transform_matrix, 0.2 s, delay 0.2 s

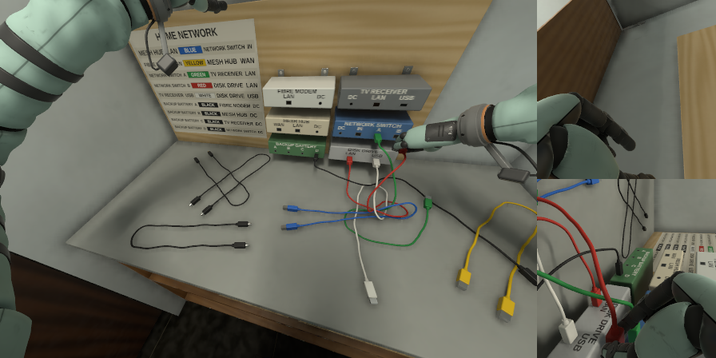R 653 -157 148, 66 1 -76, -1 100 0, 3, tips 13 29 105, 13 51 105, 6 38 52. L 655 213 431, 96 -14 -25, -3 83 -56, 16, tips 13 -19 105, 13 -59 106, 5 -37 62. Base. Head 17 27. Camera 245 27 416, 67 26 -70, 27 -96 -9
right matrix: -0.755 -0.011 0.655 0.653 -0.006 1.000 0.010 -0.157 -0.655 0.003 -0.755 0.148; gripper: 0.003; thumb: 0.013 0.029 0.105; index: 0.013 0.051 0.105; middle: 0.006 0.038 0.052
left matrix: -0.290 -0.026 0.957 0.655 -0.545 0.826 -0.143 0.213 -0.786 -0.563 -0.254 0.431; gripper: 0.016; thumb: 0.013 -0.019 0.105; index: 0.013 -0.059 0.106; middle: 0.005 -0.037 0.062
base: 0.000 0.000 0.000
head: 0.291 0.476

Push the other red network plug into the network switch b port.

right matrix: -0.755 -0.013 0.655 0.654 -0.008 1.000 0.011 -0.155 -0.655 0.003 -0.755 0.148; gripper: 0.000; thumb: 0.014 0.039 0.101; index: 0.015 0.041 0.102; middle: 0.006 0.037 0.053
left matrix: -0.291 -0.026 0.957 0.655 -0.546 0.826 -0.144 0.214 -0.786 -0.563 -0.254 0.431; index: 0.013 -0.060 0.106
